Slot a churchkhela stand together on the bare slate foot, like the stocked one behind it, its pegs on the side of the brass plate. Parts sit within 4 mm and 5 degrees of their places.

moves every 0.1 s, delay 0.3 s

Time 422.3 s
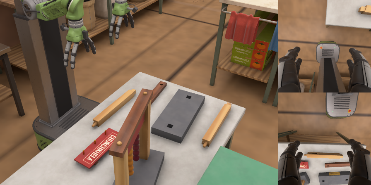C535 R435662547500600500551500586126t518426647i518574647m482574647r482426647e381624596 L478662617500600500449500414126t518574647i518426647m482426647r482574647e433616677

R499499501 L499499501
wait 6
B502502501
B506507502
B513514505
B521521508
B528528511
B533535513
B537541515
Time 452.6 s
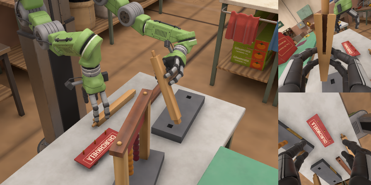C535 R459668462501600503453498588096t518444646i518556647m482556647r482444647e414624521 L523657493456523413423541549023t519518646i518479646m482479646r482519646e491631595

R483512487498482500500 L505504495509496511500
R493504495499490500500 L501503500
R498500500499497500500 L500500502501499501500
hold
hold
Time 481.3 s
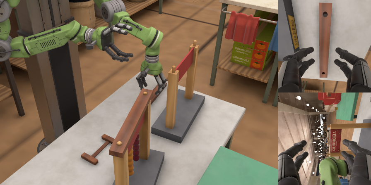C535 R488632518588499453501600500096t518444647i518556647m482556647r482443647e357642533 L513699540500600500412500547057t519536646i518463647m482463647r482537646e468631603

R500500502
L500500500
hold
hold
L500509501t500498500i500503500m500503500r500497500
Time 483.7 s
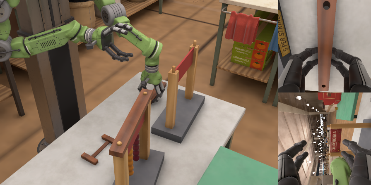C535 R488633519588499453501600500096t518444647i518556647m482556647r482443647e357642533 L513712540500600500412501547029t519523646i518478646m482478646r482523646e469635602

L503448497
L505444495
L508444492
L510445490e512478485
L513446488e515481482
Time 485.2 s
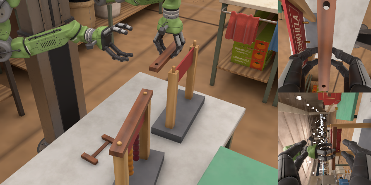C535 R488633519588499453501600500096t518444647i518556647m482556647r482443647e358642533 L531639520500600500412500547029t519523646i518478646m482478646r482523646e488595578

Re500501501 L515496485e514498485
L508505493
R499499502 L503504499
hold
L499500502
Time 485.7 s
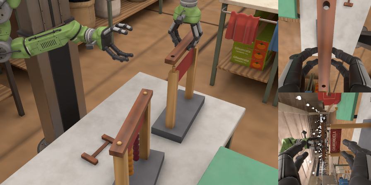C535 R488633518588499453501600500096t518444647i518556647m482556647r482443647e358642533 L542628509500600501412499547029t519523646i518478646m482478646r482523646e497586567

hold
L499500501499499500500
L500502502
L500504503
L499505504500499500500
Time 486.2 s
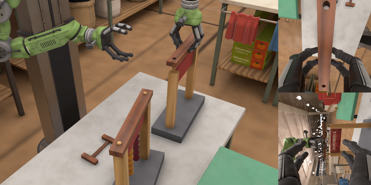C535 R488633519588499453501600500096t518444647i518556647m482556647r482443647e357642533 L543629508500600500412501547029t519523646i518478646m482478646r482523646e497588567

L499505503
L499504502
L499504502
L499505501
L499505501
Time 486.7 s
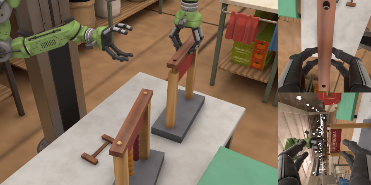C535 R488632519588499453501600500096t518444647i518556647m482556647r482443647e357642533 L543632509500600499411501545029t519523646i518478646m482478646r482523646e497591568

L500505502
L500505502
L499505502
L499504501
L499504501
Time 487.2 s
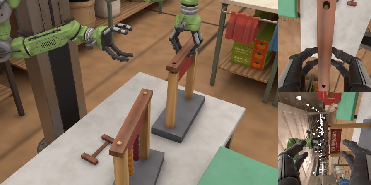C535 R488633518588499453501600500096t518444647i518556647m482556647r482443647e357642533 L543635509500600499411501546029t519523646i518478646m482478646r482523646e497593568

L499505501
L499505502
L500505502
hold
hold
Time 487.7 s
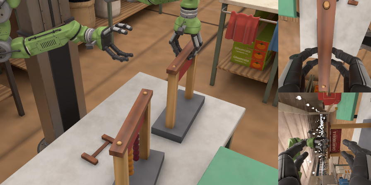C535 R488633519588499453501600500096t518444647i518556647m482556647r482443647e357642533 L543638509500600499411500546029t519523646i518478646m482478646r482523646e497595568

hold
Lt499477490i500534484m500534484r500466484
Lt500492497i500513496m500513496r500487496
L499501502t500501500i500500501m500500501r500500501
Li500499500m500499500r500501500
L499500502t500501500i500498500m500499500r500501500
L500498502t500502499i500498499m500499499r500502499
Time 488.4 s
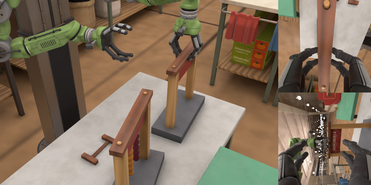C535 R488633519588499453501600500096t518444647i518556647m482556647r482443647e357642533 L543638509501600499411501546030t519524646i518477646m482477646r482523646e497595568

L500491502t500506500i500494500m500494500r500506500
L499483501t500513501i500488500m500487500r500513500
L499472501t500516501i500484500m500482500r500516500
L498465502t500517501i500483500m500483500r500517500
Re501499501 L493463506497500496500t500510500e492487506
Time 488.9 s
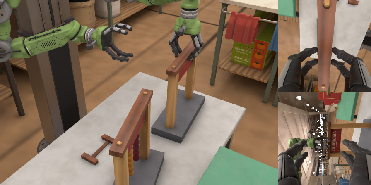C535 R488633519588499453501600500096t518444647i518556647m482556647r482443647e357642533 L543636509500600499411501545040t519529645i518472646m482472647r482528646e497592568

L485466511495500492500e482501515
Re500499501 L479470515493500489500e475510519
L476473516493500489500e473510522
Re501500501 L480481513494500490500e477509518
L487488509496500493500
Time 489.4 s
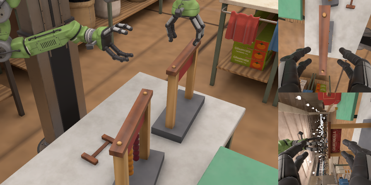C535 R488633518588499453501600500096t518444647i518556647m482556647r482443647e357642533 L539619511508599494411510545076t519547647i518454647m482454647r482546646e490588574

L494495505
L498499502500500499500
hold
hold
hold
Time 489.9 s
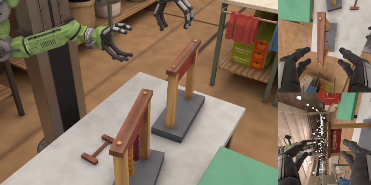C535 R488632519588499453501600500096t518444647i518556647m482556647r482443647e357642533 L532611516521596485414526544077t519547647i518454647m482454647r482547646e483592580

hold
L499499502
L499499502
hold
L499500502
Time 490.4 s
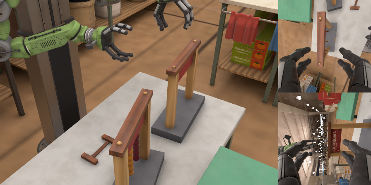C535 R488632519588499453501600500096t518444647i518556647m482556647r482443647e357642533 L532612516522596485414526544077t519547647i518454647m482454647r482547646e483592580

hold
hold
hold
hold
hold
hold
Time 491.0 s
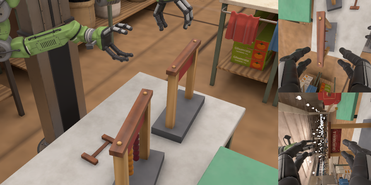C535 R488632519588499453501600500096t518444647i518556647m482556647r482443647e357642533 L532612516522596485414526544077t519547647i518454647m482454647r482547646e482592580

hold
hold
hold
hold
hold
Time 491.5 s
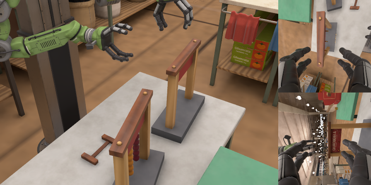C535 R488633519588499453501600500096t518444647i518556647m482556647r482443647e357642533 L532612516522596485414526544077t519547647i518454647m482454647r482547646e482592580

done
